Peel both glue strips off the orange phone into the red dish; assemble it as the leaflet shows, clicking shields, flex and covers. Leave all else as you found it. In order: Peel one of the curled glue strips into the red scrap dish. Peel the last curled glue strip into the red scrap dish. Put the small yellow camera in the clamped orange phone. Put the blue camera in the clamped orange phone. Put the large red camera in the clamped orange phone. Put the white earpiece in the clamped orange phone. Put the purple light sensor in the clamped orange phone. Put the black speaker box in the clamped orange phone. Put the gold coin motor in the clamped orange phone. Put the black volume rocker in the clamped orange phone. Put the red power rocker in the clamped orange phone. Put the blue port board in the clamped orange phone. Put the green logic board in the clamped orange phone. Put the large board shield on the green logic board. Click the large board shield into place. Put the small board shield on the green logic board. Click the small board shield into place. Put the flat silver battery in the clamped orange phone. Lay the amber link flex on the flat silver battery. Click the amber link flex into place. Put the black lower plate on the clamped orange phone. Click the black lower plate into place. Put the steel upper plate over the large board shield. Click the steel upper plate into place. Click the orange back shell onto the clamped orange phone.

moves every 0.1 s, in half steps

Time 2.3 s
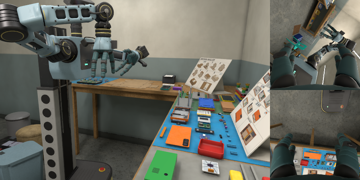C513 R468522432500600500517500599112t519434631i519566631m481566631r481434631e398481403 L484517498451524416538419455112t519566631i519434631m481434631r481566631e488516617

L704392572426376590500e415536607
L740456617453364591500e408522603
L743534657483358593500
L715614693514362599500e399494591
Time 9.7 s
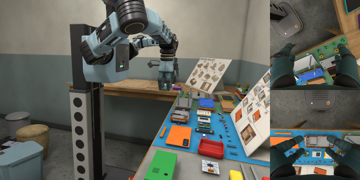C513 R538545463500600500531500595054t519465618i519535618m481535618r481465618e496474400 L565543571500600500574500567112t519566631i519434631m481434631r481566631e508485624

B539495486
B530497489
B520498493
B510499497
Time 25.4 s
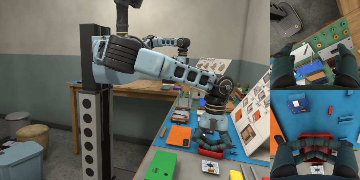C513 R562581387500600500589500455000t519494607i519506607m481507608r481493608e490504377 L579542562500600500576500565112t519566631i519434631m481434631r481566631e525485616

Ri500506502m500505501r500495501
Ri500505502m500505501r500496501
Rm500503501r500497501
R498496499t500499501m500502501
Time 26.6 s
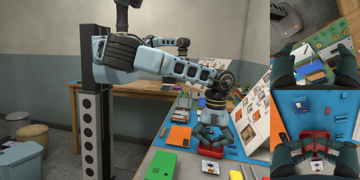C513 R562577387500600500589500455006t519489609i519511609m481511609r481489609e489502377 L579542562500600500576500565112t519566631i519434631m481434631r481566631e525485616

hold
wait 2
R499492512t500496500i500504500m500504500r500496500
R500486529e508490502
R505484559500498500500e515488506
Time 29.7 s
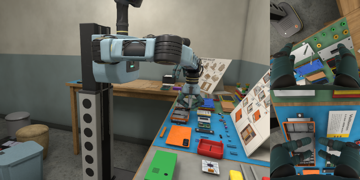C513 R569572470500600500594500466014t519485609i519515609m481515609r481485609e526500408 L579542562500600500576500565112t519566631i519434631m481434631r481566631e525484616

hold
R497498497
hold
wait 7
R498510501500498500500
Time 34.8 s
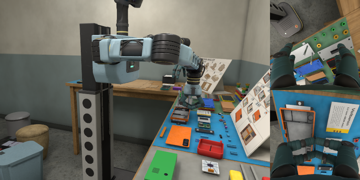C513 R568572462500600500598500479000t519494607i519506607m481505607r481495606e522500402 L579543562500600500576500565112t519566631i519434631m481434631r481566631e525485616

R488500354500426500500
R488502339500418500500
R486504332498414501500e417500425
R486504330498412501500e418498436
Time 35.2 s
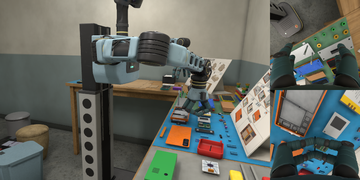C513 R567572438500600501598499522000t519494607i519506607m481505607r481495606e510500389 L579542562500600500576500565112t519566631i519434631m481434631r481566631e525485616

R486504330498412501500e420500445
R486504332498414499500e425500455
R486504337498416499500
R487504349498424499500
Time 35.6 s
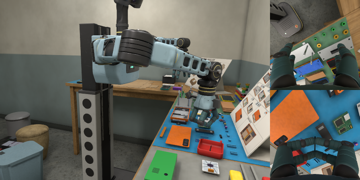C513 R565573411500600500577500564000t519494607i519506607m481505607r481495606e497500380 L579542562500600500576500565112t519566631i519434631m481434631r481566631e525485616

R489504366498432499500
R491504388498442499500
R492504409498452499500
R494506432498468501500
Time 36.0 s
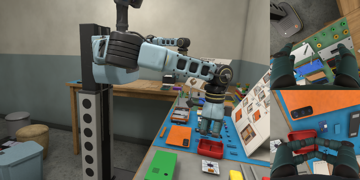C513 R564573392500600501550499586000t519494607i519506607m481505607r481495606e490501377 L579542562500600500576500565112t519566631i519434631m481434631r481566631e525485616

R494508453498482501500
R497508474
hold
hold
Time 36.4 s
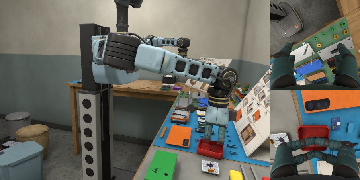C513 R564575386500600500543500590000t519494607i519506607m481505607r481495606e489502377 L579542562500600500576500565112t519566631i519434631m481434631r481566631e525485616

R498500499
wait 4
R499498502
hold
hold
hold
R496506501501502498500
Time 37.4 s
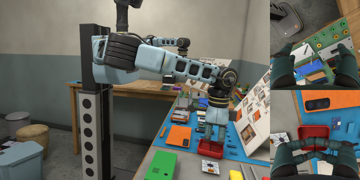C513 R564575386500600500543501590000t519494607i519506607m481505607r481495606e490502377 L579542562500600500576500565112t519566631i519434631m481434631r481566631e525485616

R493514502502504499500
R493522502i500482482
R496524501500504500500
R498524499
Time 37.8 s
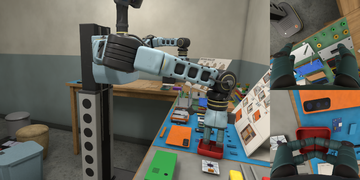C513 R563578386500600500545500589000t519494607i519506607m481505607r481495606e489503377 L579542562500600500576500565112t519566631i519434631m481434631r481566631e525485616

R498524499
hold
R500510500t500509493i500486487m500487488r500513489
Rt500503498i500495496m500495497r500505497
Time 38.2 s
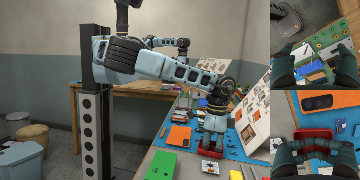C513 R563581386500600500546500589000t519494607i519507607m481505607r481495606e490504377 L579542562500600500576500565112t519566631i519434631m481434631r481566631e525485616

Rt500499500i500501500m500501500r500499500
Rt500497500i500503500m500503500r500497500
Rr500498499
Rm500501499
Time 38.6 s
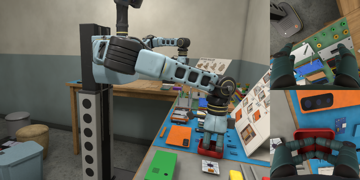C513 R563581386500600500546500589002t519491608i519509608m481508608r481492607e490504377 L579542562500600500576500565112t519566631i519434631m481434631r481566631e525485616

R498498501
R498494501
R498490501
R498484499t500499501i500500501m500502501r500498501e498490499
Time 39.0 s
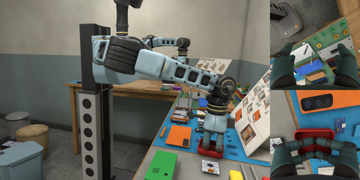C513 R563580386500600500546500589003t519491608i519510607m481508607r481492606e490504377 L579542562500600500576500565112t519566631i519434631m481434631r481566631e525485616

R498482499i500501501r500498502e498490499
R498480499t500499501m500502502r500497502e501488498
R498482501i500501501
Rt500499500m500501501
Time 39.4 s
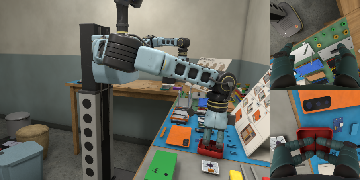C513 R563578386500600500546500589005t519490609i519511608m481510609r481490608e490503377 L579542562500600500576500565112t519566631i519434631m481434631r481566631e525485616

Rr500499501
Rm500501500
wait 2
R504492509t500499500i500501500m500501500r500499500
R511486522
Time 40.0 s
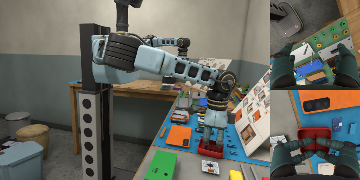C513 R563577386500600500546500589006t519489609i519511609m481511609r481489609e490502377 L579542562500600500576500565112t519566631i519434631m481434631r481566631e525485616

R525482544500496500500
R537484568
R553486593500492500500
R565488613500492500500e580496542
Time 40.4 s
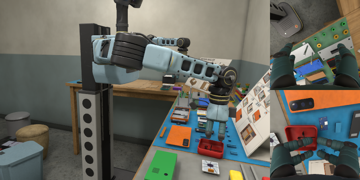C513 R569574395500600500544500590008t519488609i519512609m481512609r481488609e496502380 L579542562500600500576500565112t519566631i519434631m481434631r481566631e525485616

R574488626502490499500e594494557
R576488633502490499500
R574492632501490498500
R571494627501490498500
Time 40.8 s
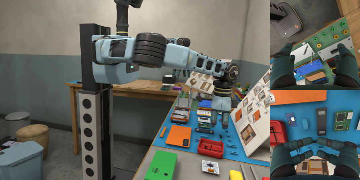C513 R581573416500600500539500592008t519488609i519512609m481512609r481488609e511501389 L579542562500600500576500565112t519566631i519434631m481434631r481566631e525485616

R564500615501490498500
R556502600501492498500
R546506583501492498500e557506572
R537510568e545508564
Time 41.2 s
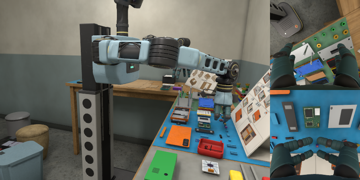C513 R590573433500600500534500594008t519488609i519512609m481512609r481488609e522503402 L579542562500600500576500565112t519566631i519434631m481434631r481566631e525485616

R526512549
R516514533
R508512517
hold
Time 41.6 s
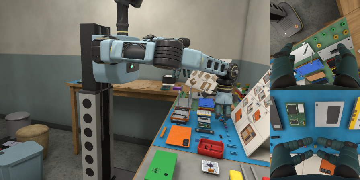C513 R594575440500600500533500594008t519488609i519512609m481512609r481488609e526504408 L579542562500600500576500565112t519566631i519434631m481434631r481566631e525484616

hold
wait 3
R497498497
hold
hold
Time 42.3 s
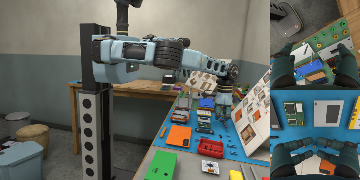C513 R594576440500600500533500594008t519488609i519512609m481512609r481488609e526504408 L579542562500600500576500565112t519566631i519434631m481434631r481566631e525484616

R497498497
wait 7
R496508499
R496518499
R497524497
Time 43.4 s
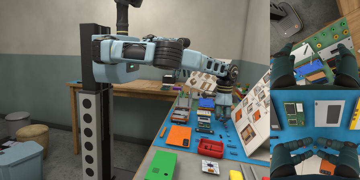C513 R594576440500600500533500594008t519488609i519512609m481512609r481488609e526505408 L579542562500600500576500565112t519566631i519434631m481434631r481566631e525484616

R497522497
R496516499
hold
R498502499500500500500
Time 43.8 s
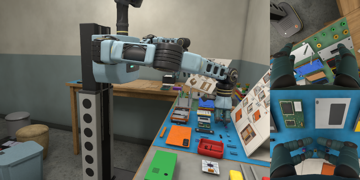C513 R594580439500600500533500594008t519488609i519512609m481512609r481488609e526507408 L579542562500600500576500565112t519566631i519434631m481434631r481566631e525484616

R498500499
Rt500505500i500495500m500495500r500505500
hold
Rt500505500i500495500m500495500r500505500
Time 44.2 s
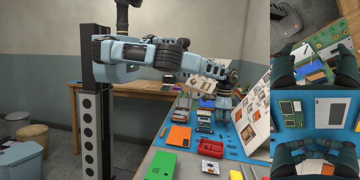C513 R594580439500600500533500594001t519492609i519509609m481509609r481491609e526507409 L579542562500600500576500565112t519566631i519434631m481434631r481566631e525484616

hold
Rt500501499i500498498m500498498r500503498
Rt500501498i500497497m500496497r500504497
Rt500500499i500499498m500498498r500502498
Ri500499499
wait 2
R489488503
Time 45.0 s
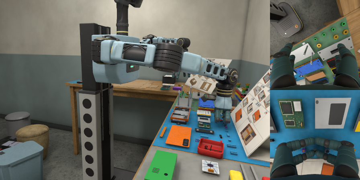C513 R594580439500600500533500594000t519493608i519507608m481508609r481492609e526507409 L579542562500600500576500565112t519566631i519434631m481434631r481566631e525484616

R477478508
R449470519
R421468530e475472456
R392470545e464468449 Le502502499
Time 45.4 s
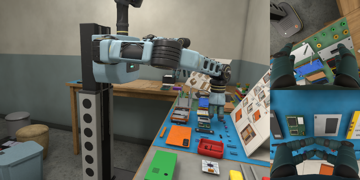C513 R586576443501600500533500594000t519493608i519507608m481508609r481492609e523504404 L579542562500600500576500565112t519566631i519434631m481434631r481566631e525484616

R373472555e460468448
R369478555e466478458
R374486553501498502500e472484467
R390496545e479488478
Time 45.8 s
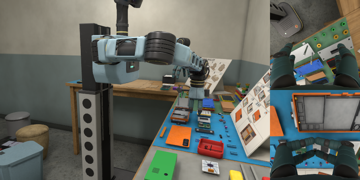C513 R567572452501600500533500594000t519493608i519507608m481508609r481492609e518499396 L579542562500600500576500565112t519566631i519434631m481434631r481566631e525484616

R409506537
R434512528
R454516518
hold
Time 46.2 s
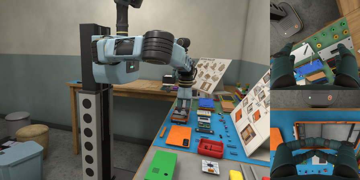C513 R556574456501600500532500595000t519493608i519507608m481508609r481492609e516499394 L579542562500600500576500565112t519566631i519434631m481434631r481566631e525484616

R486508505
R494502500
hold
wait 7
R499504502500502500500
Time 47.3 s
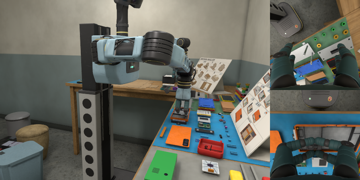C513 R556575456500600500532500595000t519493608i519507608m481508609r481492609e516499394 L579542562500600500576500565112t519566631i519434631m481434631r481566631e525484616

R499510504500504500500
R499516504
R499516502500504500500
R498512499
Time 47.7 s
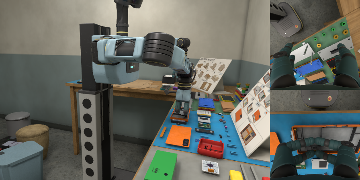C513 R556577457500600500534500594000t519493608i519507608m481508609r481492609e516500395 L579542562500600500576500565112t519566631i519434631m481434631r481566631e525484616

R498508499
Rt500499500i500501500m500499499r500501499
Rt500498500i500503500m500501499r500499499
Rt500497501i500504501m500503500r500497500
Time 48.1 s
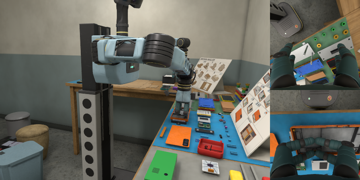C513 R556578457500600500535500594000t519492608i519508608m481508609r481492609e516501395 L579542562500600500576500565112t519566631i519434631m481434631r481566631e525484616

Rt500497501
hold
hold
R498494499
R498490499
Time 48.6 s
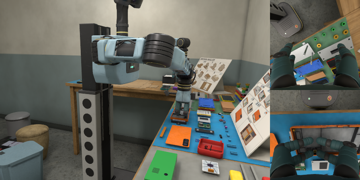C513 R556578457500600500535500594005t519489609i519510609m481511609r481489609e516501395 L579542562500600500576500565112t519566631i519434631m481434631r481566631e525484616

R498484499
R498482499
R498480499
R499482498
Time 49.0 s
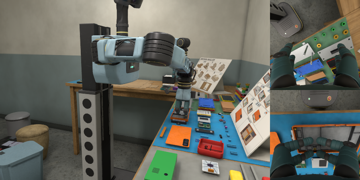C513 R556575457500600500535500594006t519489609i519511609m481511609r481489609e516500395 L579542562500600500576500565112t519566631i519434631m481434631r481566631e525484616

hold
hold
hold
hold
R509494496t500499500i500502500m500502500r500498500
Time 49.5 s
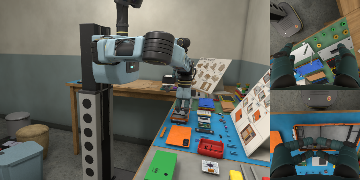C513 R556574457500600500535500594006t519489609i519511609m481511609r481489609e516499394 L579542562500600500576500565112t519566631i519434631m481434631r481566631e525484616

R525488492
R556488486t500499500
R584494479
R611500472500498500500e535508541
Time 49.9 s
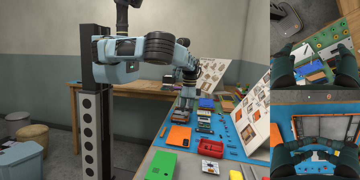C513 R563572455499600500535500594008t519488609i519512609m481512609r481487609e518500396 L579542562500600500576500565112t519566631i519434631m481434631r481566631e525484616

R627504466e542508553
R630504465499498498500
R620506469
R603506472499498496500
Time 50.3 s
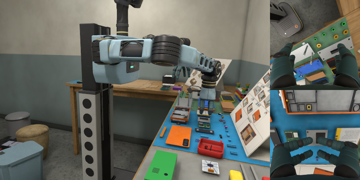C513 R583573450499600500534501594009t519488609i519513609m481513609r481487609e524501405 L579542562500600500576500565112t519566631i519434631m481434631r481566631e525484616

R585508478
R562510484
R542512489
R522510494
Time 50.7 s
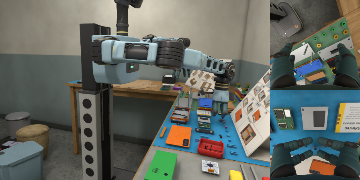C513 R595575448499600500533500594009t519488609i519513609m481513609r481487609e529505413 L579542562500600500576500565112t519566631i519434631m481434631r481566631e525484616

hold
hold
hold
hold
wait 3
